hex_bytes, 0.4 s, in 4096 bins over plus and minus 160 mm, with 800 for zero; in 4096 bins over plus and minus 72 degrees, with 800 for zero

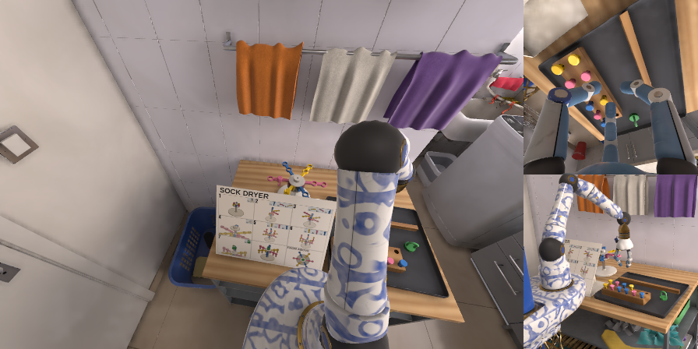R 383 642 365, 0 100 0, 93 0 36, 33, tips 0 -25 147, 21 12 147, -21 12 146. Base. Camera 797, 0 74 67, 100 0 0

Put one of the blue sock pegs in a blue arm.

2E4A7C9038077FF825C51800800800800800800800800800800800800
